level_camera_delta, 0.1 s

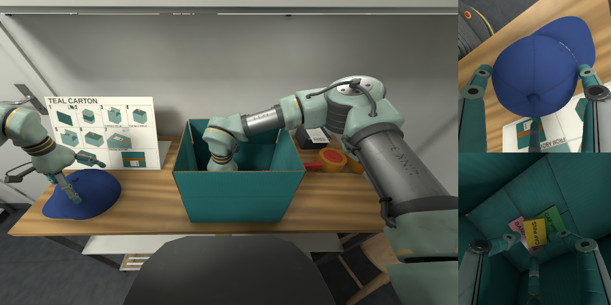R -20 498 329, 0 100 0, 49 0 -87, 51, tips 0 -34 146, 31 17 146, -28 15 145. L -511 465 329, 0 100 0, -100 0 0, 142, tips 0 82 147, 71 -41 147, -71 -41 147. Base. Head 0 45. Camera 1365, 0 71 71, 100 0 0

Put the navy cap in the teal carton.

R502428498499504500506t500497500i501501500m497503501 L501539500500500500500t500500500i500500500m500500500 B500500500 E499500
